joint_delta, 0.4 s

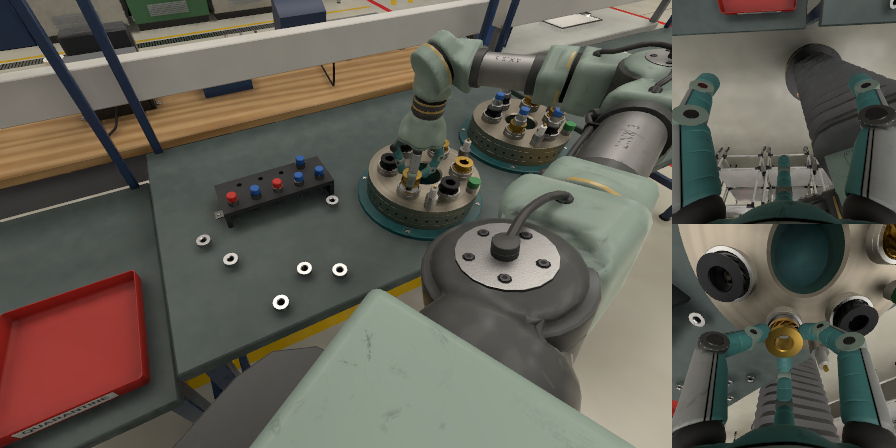R joints 73 104 -81 105 -118 98 -19, 267 -605 122, 1 0 -100, -98 17 -1, 36, tips 0 -26 146, 23 14 146, -21 13 146. L joints 117 34 -78 117 -103 128 -47, 355 126 364, 0 0 -100, 0 -100 0, 142, tips 0 82 147, 71 -41 147, -71 -41 147. Torso joints 418. Base. Head -53 49. Camera 71 -66 583, 40 -53 -75, -80 -60 0

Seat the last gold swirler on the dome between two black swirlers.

R499501495502500492506485t500515494i481488491m517489491 L500500500501500500501500 B500500500
